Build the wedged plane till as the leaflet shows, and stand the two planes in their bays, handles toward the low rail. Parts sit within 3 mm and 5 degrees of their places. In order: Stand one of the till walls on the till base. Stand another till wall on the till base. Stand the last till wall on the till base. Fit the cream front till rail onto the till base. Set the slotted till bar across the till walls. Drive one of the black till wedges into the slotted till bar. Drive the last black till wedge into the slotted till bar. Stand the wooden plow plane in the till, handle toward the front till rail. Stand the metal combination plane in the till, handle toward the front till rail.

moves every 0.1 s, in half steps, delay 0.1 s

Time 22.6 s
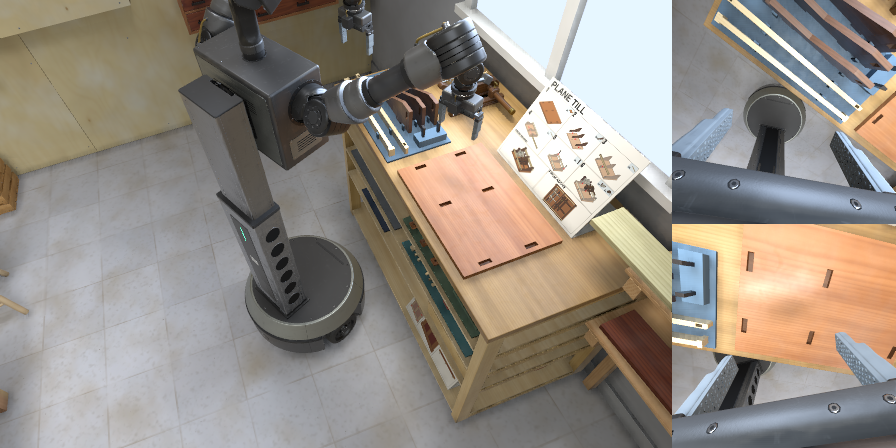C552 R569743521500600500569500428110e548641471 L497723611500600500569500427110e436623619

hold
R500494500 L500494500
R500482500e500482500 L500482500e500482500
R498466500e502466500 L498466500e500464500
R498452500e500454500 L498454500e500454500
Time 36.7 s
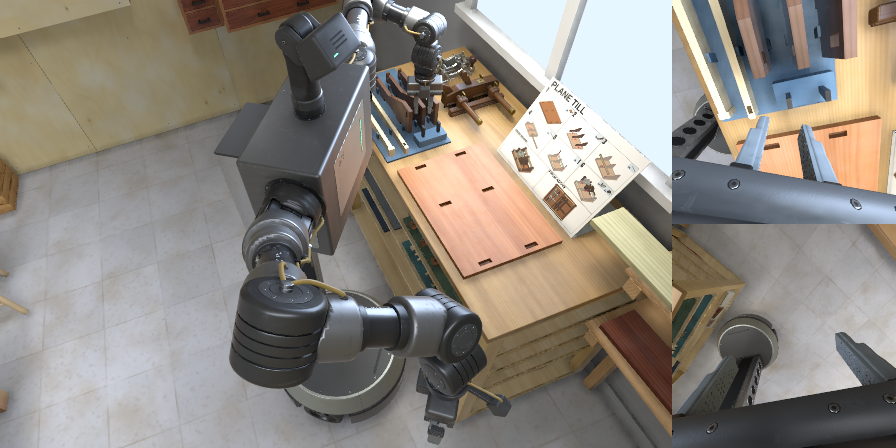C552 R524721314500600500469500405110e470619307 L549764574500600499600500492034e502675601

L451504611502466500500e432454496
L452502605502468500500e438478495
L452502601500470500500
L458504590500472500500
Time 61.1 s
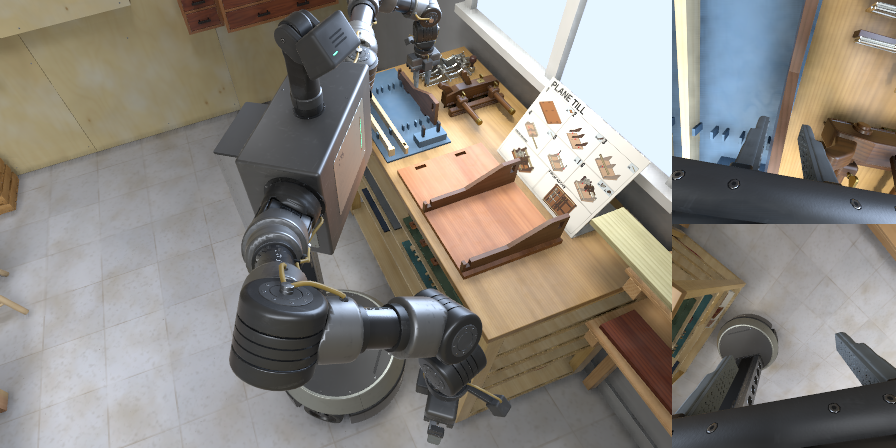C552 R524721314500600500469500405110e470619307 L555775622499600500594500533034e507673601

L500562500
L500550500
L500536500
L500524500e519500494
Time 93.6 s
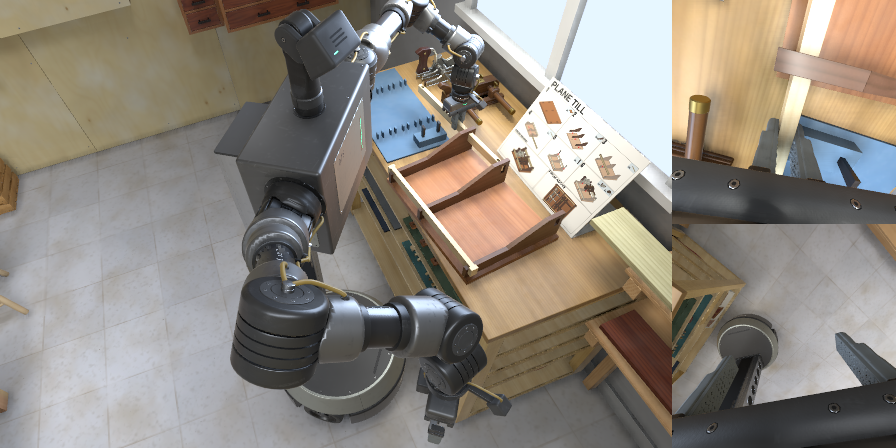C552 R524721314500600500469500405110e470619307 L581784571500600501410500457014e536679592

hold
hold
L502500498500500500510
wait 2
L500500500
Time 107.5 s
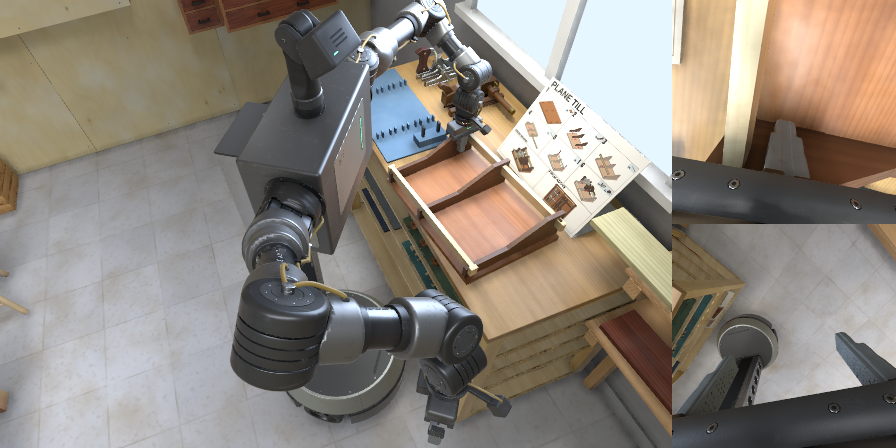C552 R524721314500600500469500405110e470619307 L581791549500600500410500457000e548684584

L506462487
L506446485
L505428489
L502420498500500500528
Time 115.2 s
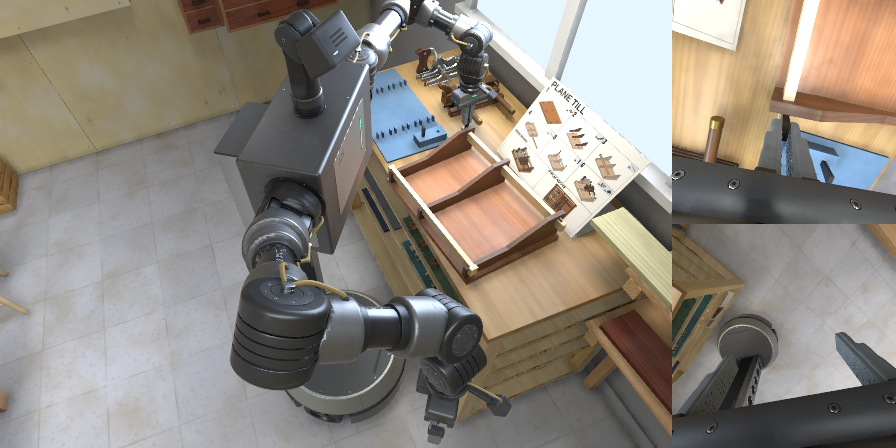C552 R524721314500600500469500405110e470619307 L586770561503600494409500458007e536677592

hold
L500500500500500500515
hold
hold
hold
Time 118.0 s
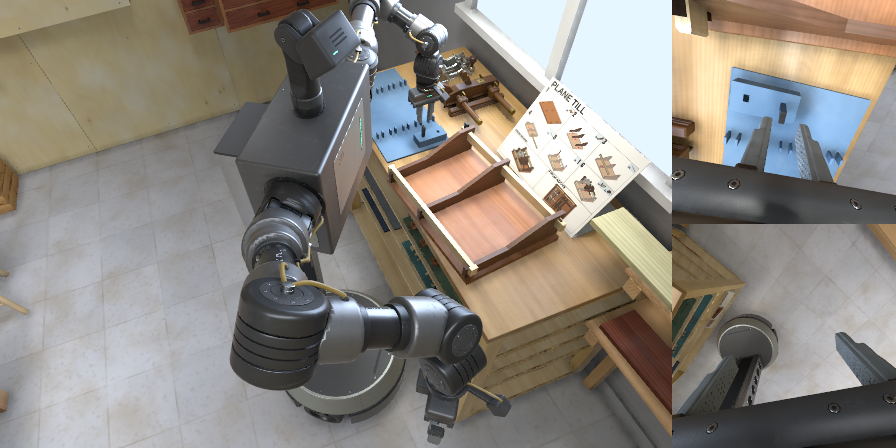C552 R524721314500600500469500405110e470619307 L552774571500600499406500467028e508673600

L500548502
L500550500
L500538500502500500500
L498526500
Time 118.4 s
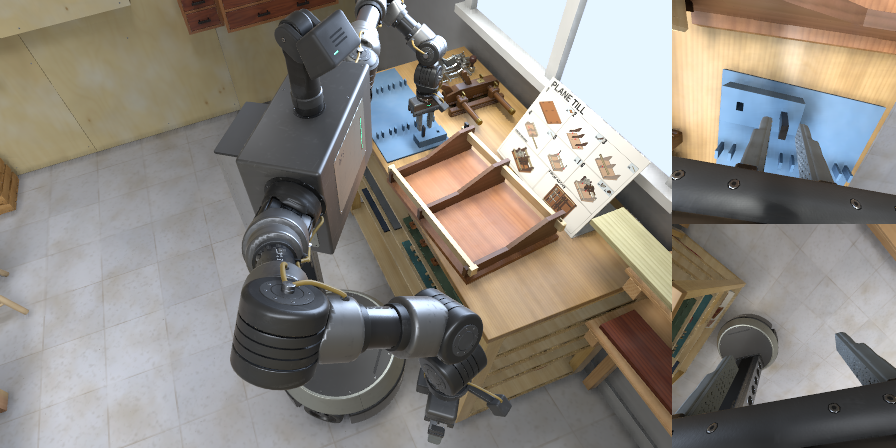C552 R524721314500600500469500405110e470619307 L552784572500600500406500467028e514674599

L498512500500500500500
hold
hold
L500500500500500500472
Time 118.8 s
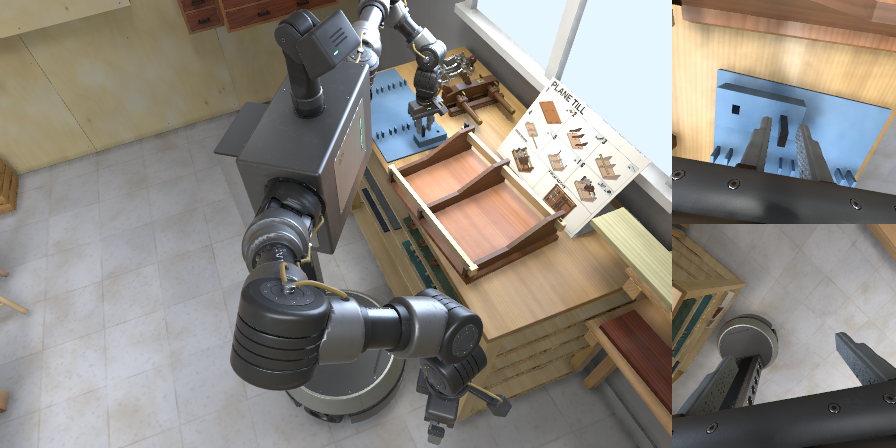C552 R524721314500600500469500405110e470619307 L552786572500600500406500467028e516675599

hold
hold
hold
hold
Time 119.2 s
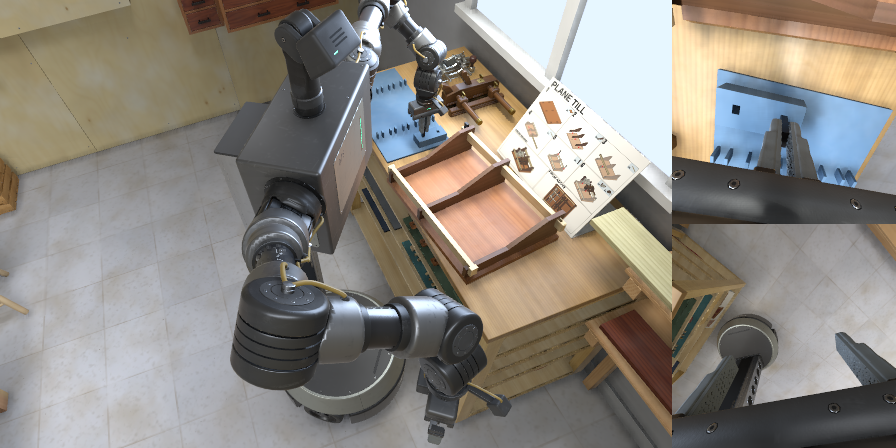C552 R524721314500600500469500405110e470619307 L552786572500600500406500467007e516675599

hold
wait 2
L500476500
L500448498
L500426496
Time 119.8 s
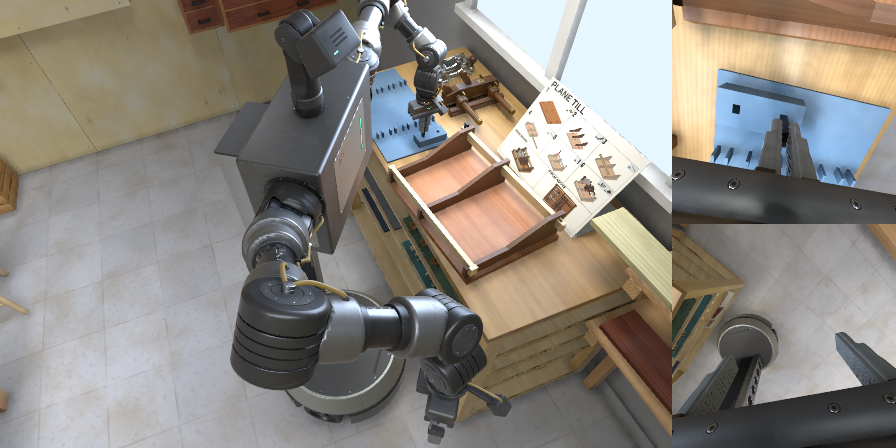C552 R524721314500600500469500405110e470619307 L552784572500600500406500467007e515674599

L505414492e465494506
L514420479
L528436463
L545458439502498502500
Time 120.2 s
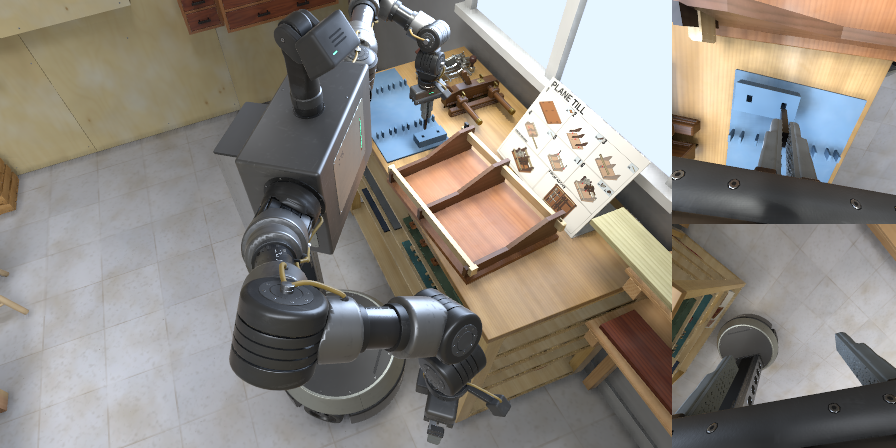C552 R524721314500600500469500405110e470619307 L553768569501600500406500467007e508673600

L559476418
L569488405502498502500
L572492397
L572492395502498500500
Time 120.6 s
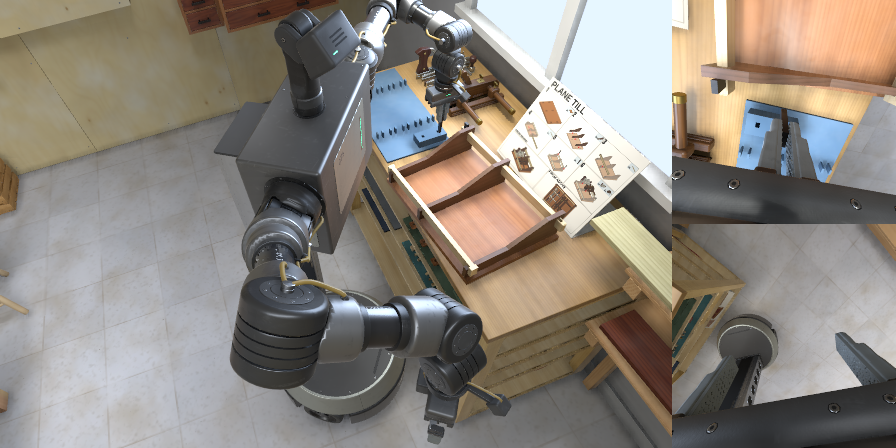C552 R524721314500600500469500405110e470619307 L565761553499600501406500466007e528675595

L572492397502496500500e621508429
L572492395e616492418
Re502498500 L572492395500498500500e609470410
L570492395500498500500e597452402
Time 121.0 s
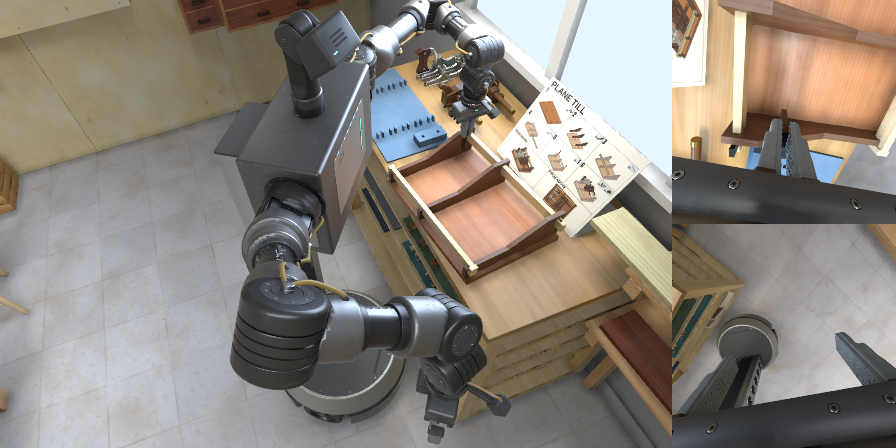C552 R524721314500600500469500405110e470619307 L581760531499600502407500464007e555676580

L572492397502498500500e591442391
L574490398502498500500e579442384
L572490399500498498500e563464388
L572490397500498498500e555484387
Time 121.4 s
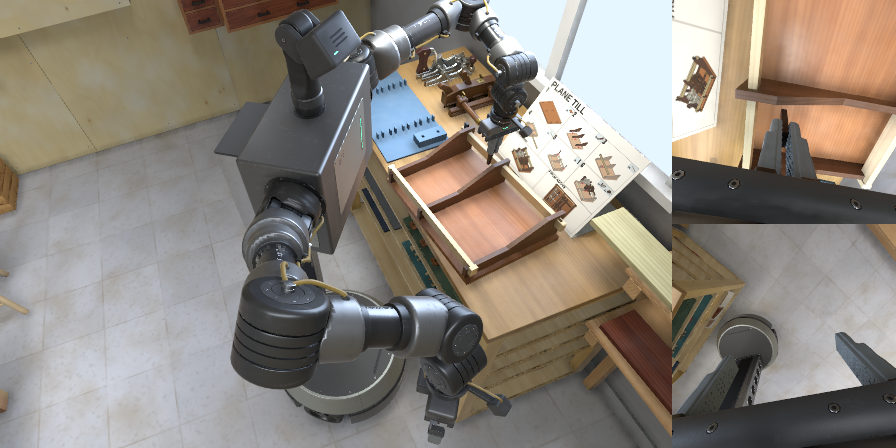C552 R524721314500600500469500405110e470619307 L597758508498600503407499462007e575665556

L572492397502496500500e550494381
L572494397e539496382
L572494397500498500500
L572492395500498498500
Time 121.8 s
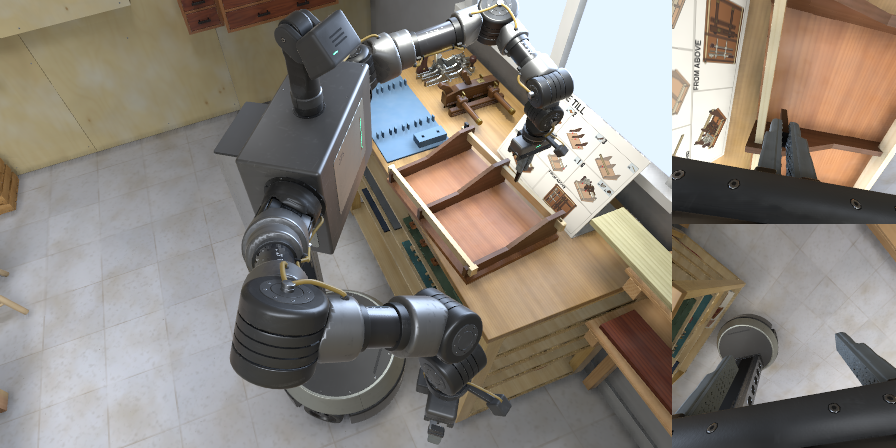C552 R524721314500600500469500405110e470619307 L613756486497600505408499460007e586663530

L570492399502498498500
L563494408502498500500
L555498422
L545508439500498498500
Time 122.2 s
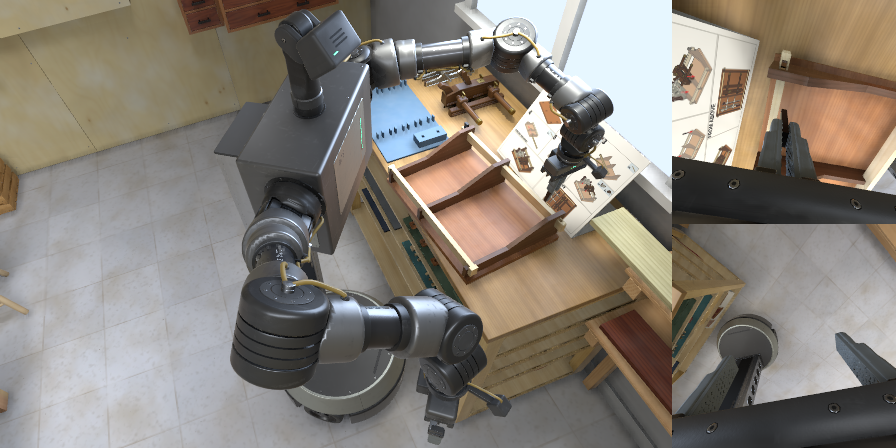C552 R524721314500600500469500405110e470619307 L628755464497600505409499458007e589665501

L533518459
L519528478
L507532493
L502522500
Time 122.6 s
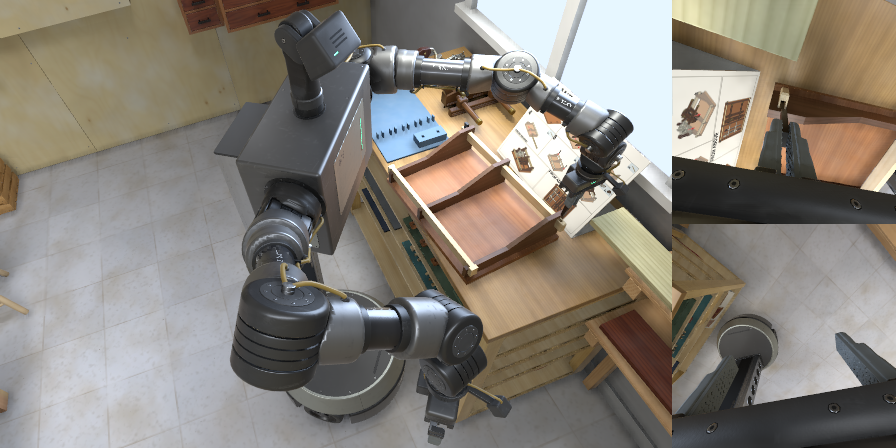C552 R524721313500600500469500405110e470619307 L635758454497600506409500458007e586671481

hold
L500500502
hold
hold
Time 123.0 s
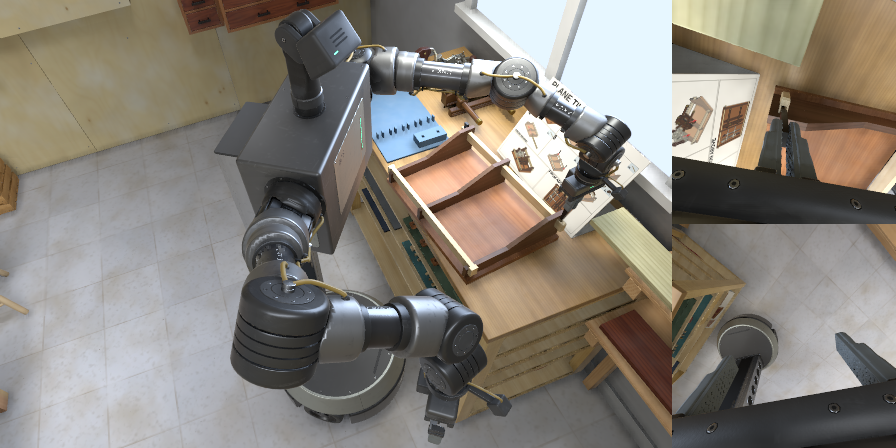C552 R524721314500600500469500405110e470619307 L636761454497600505409500458007e586674480

L498504502
L498508504502500500500
L500510504
L500510502
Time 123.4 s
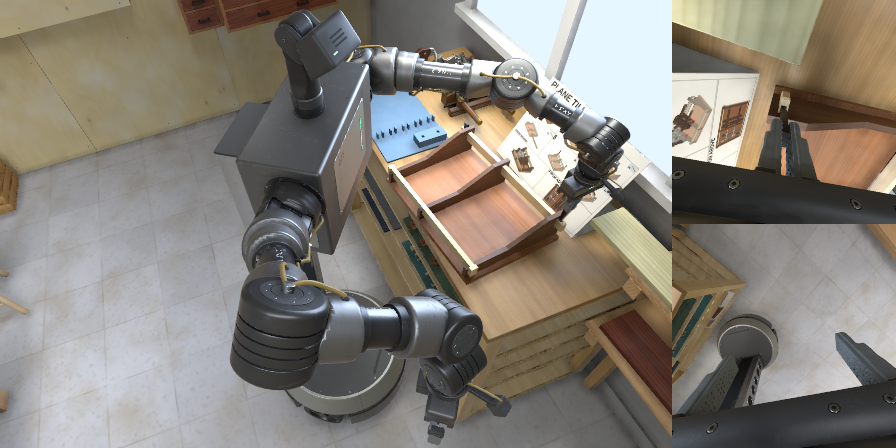C552 R524721314500600500469500405110e470619307 L635762454497600506409500458007e586674480

L498510500
L498510500
L500510500
L500510500
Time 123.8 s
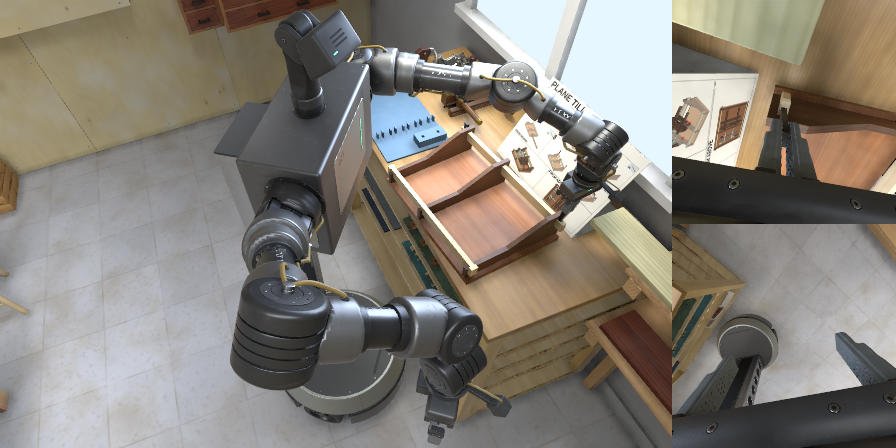C552 R524721314500600500469500405110e470619307 L635764454497600506409500458007e586676480

L500510500
L500510502
L500510502
L500510502
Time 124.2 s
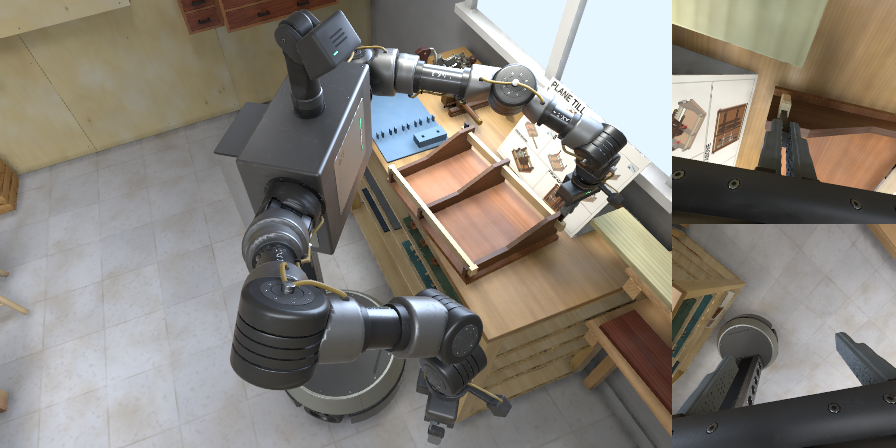C552 R524721314500600500469500405110e470619307 L635766455497600506409500458007e586677479

L500512500
L500510500
L500510500
L500510502
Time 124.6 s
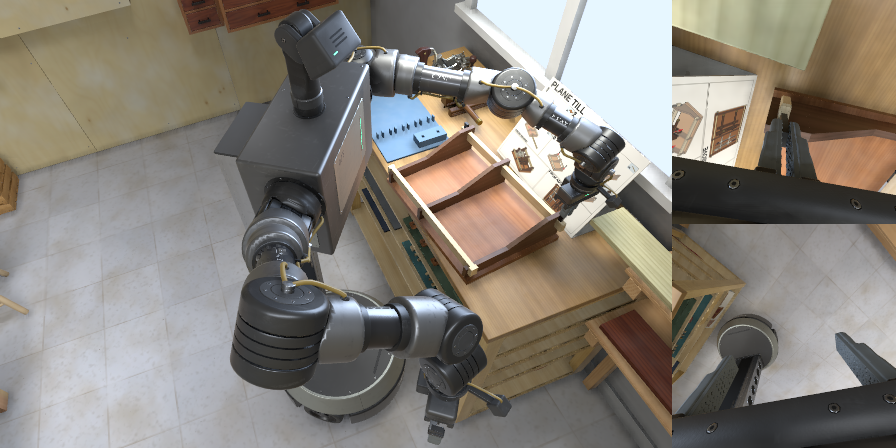C552 R524721314500600500469500405110e470619307 L635769455497600506409500458007e586679479

L498510502
L500510502
L500510502
L500510500
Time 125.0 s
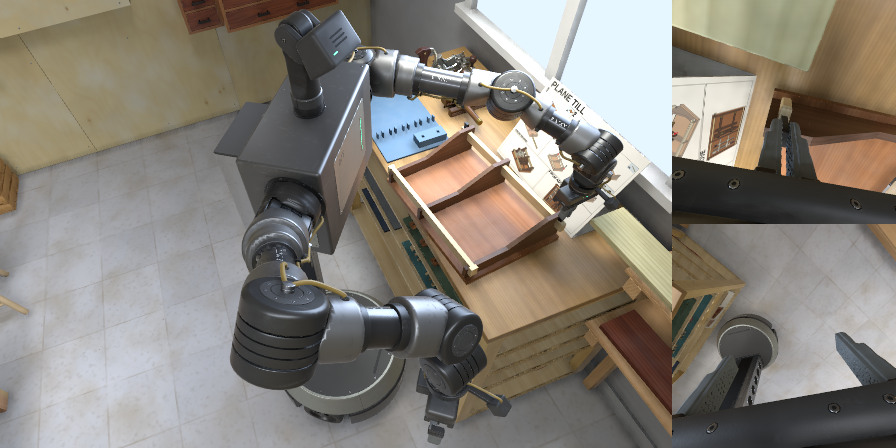C552 R524721314500600500469500405110e470619307 L635771455497600506409500458007e585681478

L500506500
hold
hold
hold
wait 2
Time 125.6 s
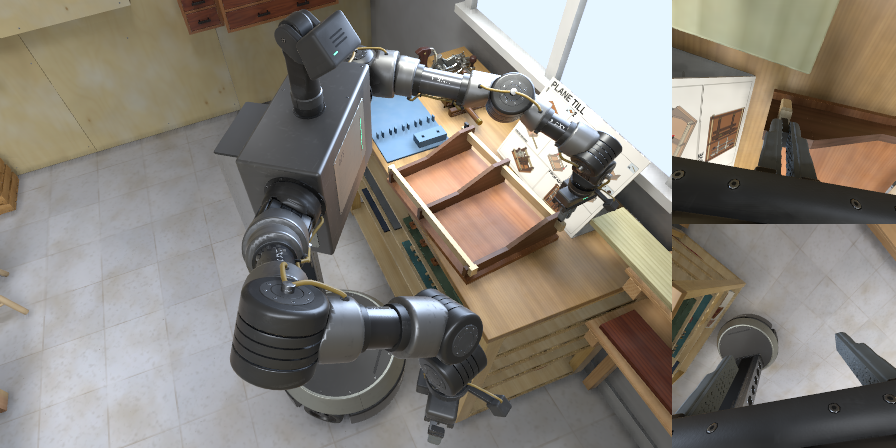C552 R524721314500600500469500405110e470619307 L635772455497600506409500458007e585682478

hold
hold
L500498502500500500515
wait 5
L500490498
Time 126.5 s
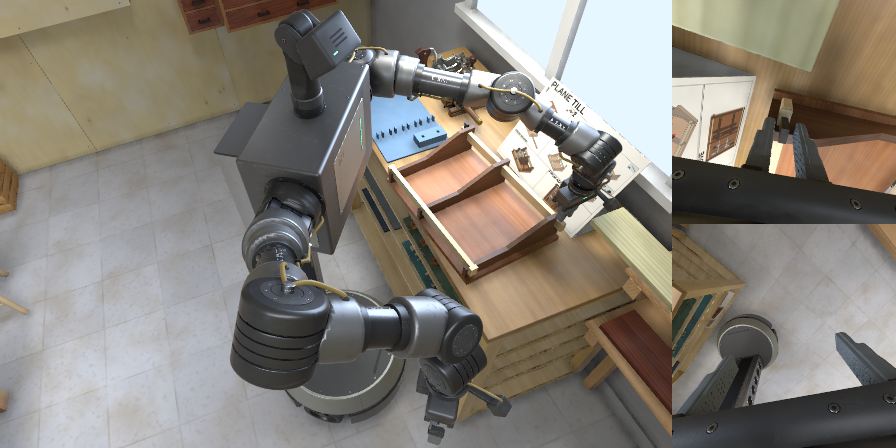C552 R524721314500600500469500405110e470619307 L635772455497600506409500458022e585682478

L500478498498500500500
L500476498
L500482500
L500488498
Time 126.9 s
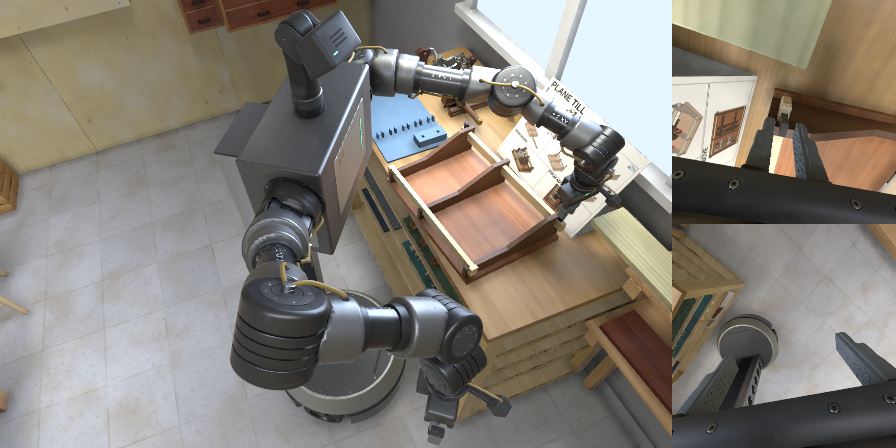C552 R524721314500600500469500405110e470619307 L635768455497600506409500458022e586679480

hold
hold
L500502500500500500478
hold
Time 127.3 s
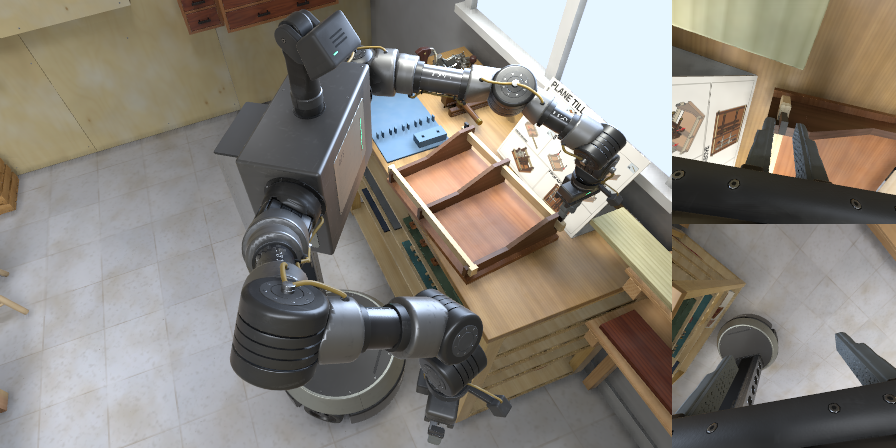C552 R524721314500600500469500405110e470619307 L635767454497600506409500458022e586678480

L500500502
hold
hold
hold
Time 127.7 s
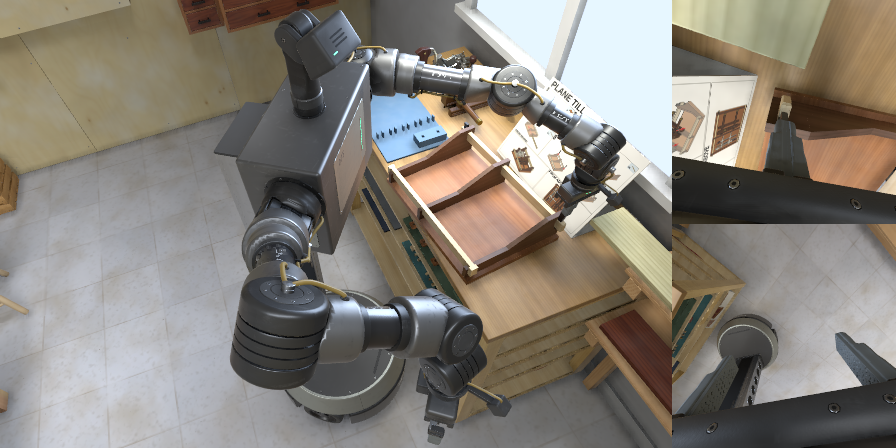C552 R524721314500600500469500405110e470619307 L635767454497600506409500458000e586678480

L500500500
L500504500
L500510500
L500510500
L500508500
L500508500
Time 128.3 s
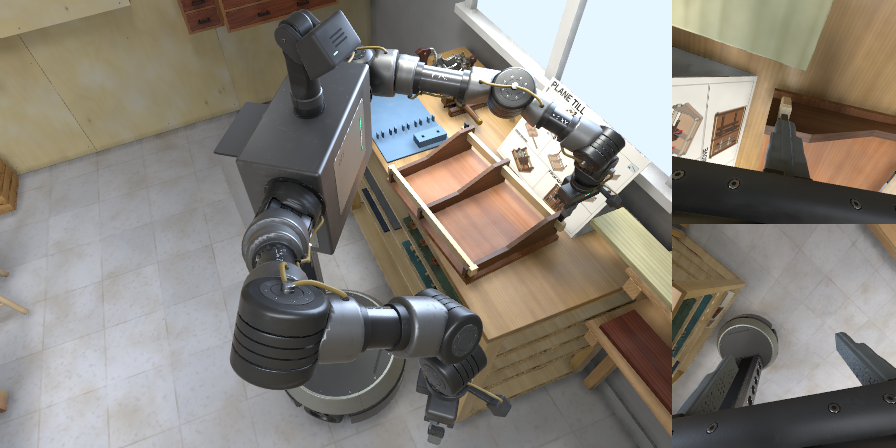C552 R524721314500600500469500405110e470619307 L636769454497600506409500458000e586680479

L500508500
hold
hold
hold
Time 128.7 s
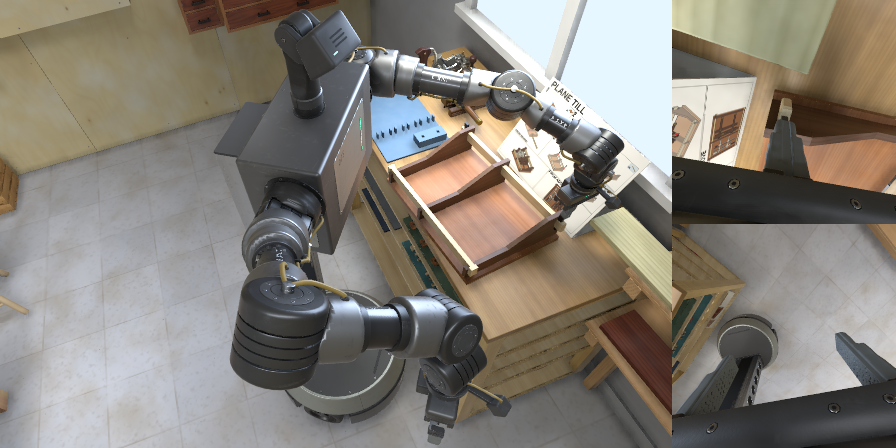C552 R524721314500600500469500405110e470619307 L636770454497600506409500458000e585681478

L495484508500504500540
L488468517500510500540e517456550
L478472536500524500540e523448579
L466486555498540500540
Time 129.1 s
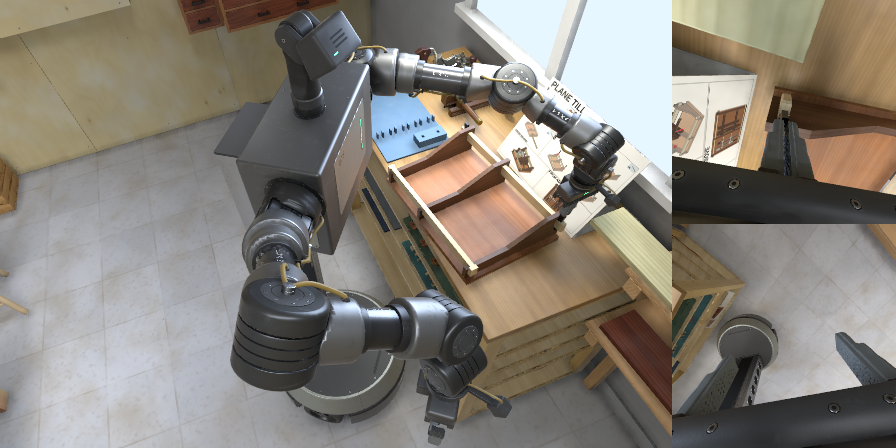C552 R524721313500600500469500405110e470619307 L635767456498600506408500461011e587676484

L451496575498556502531
L442498590498566502500
L435500599498572502500
L430502605500578500500
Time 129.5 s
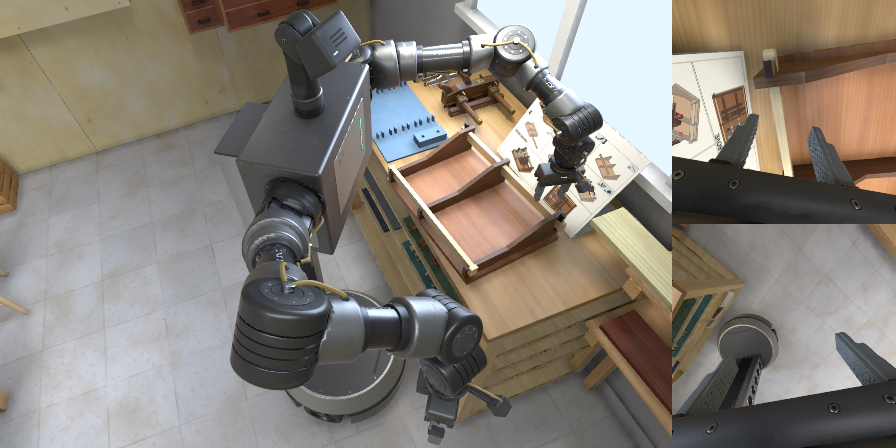C552 R524721314500600500469500405110e470619307 L625765471500600505400500498056e590668509

L426502604500578502500
L428500603500578502500e466490627
L430502603498578502500e458510626
L430504607500578502500e448512625
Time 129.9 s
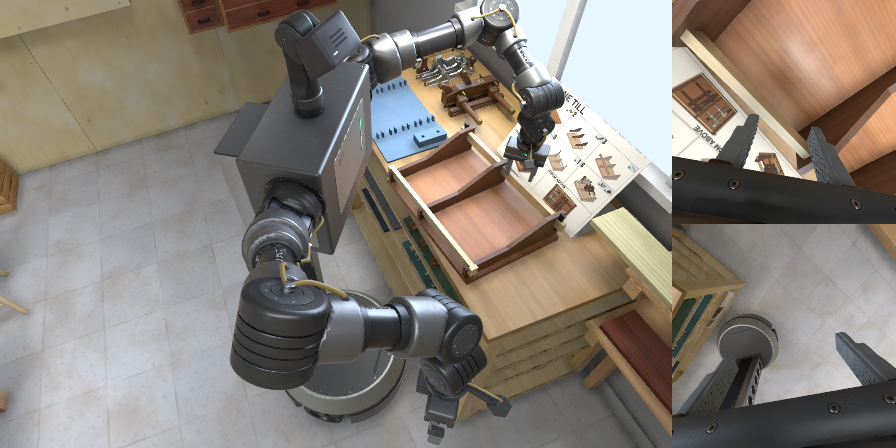C552 R524721314500600500469500405110e470619307 L610765493503600504416500554056e584663536

L430504605500578502500e436518624
L430502605500578502500e424524620
L430500605500578502500
L430500605502578502500
